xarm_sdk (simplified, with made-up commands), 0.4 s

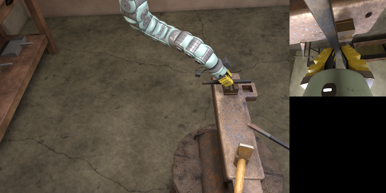R 459 313 905, 24 58 -78, -93 37 -1, 11. Camera 1101 -202 1735, -63 14 -76, 32 94 -9
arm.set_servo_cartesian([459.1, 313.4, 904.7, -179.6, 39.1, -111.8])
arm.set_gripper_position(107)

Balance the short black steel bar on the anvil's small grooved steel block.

arm.set_servo_cartesian([454.1, 328.3, 898.6, -179.6, 39.1, -111.9])
arm.set_gripper_position(53)
